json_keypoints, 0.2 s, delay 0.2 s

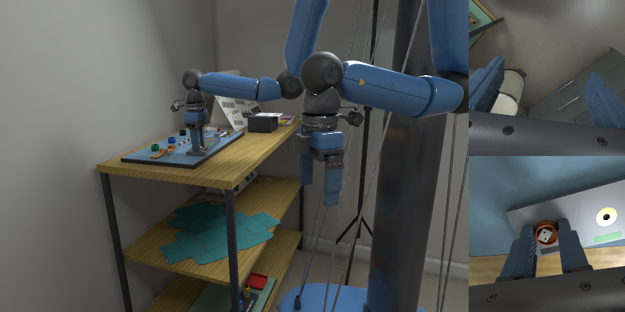R 456 -333 905, 0 0 -100, -51 -86 0, 28. L 288 215 939, 0 0 -100, 0 100 0, 94. Base. Camera 578 749 1200, -21 -93 -30, -97 24 -5
{"right": {"points": [456.3, -332.7, 1024.8, 468.9, -312.1, 904.8, 444.1, -353.4, 904.8]}, "left": {"points": [288.3, 215.3, 1058.6, 288.2, 272.3, 938.6, 288.2, 158.3, 938.6]}, "base": [0.0, 0.0, 0.000]}

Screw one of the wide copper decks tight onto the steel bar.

{"right": {"points": [455.8, -332.6, 1025.1, 472.0, -305.4, 905.1, 440.0, -359.9, 905.1]}, "left": {"points": [287.8, 215.5, 1058.6, 287.8, 272.5, 938.7, 287.8, 158.5, 938.6]}}
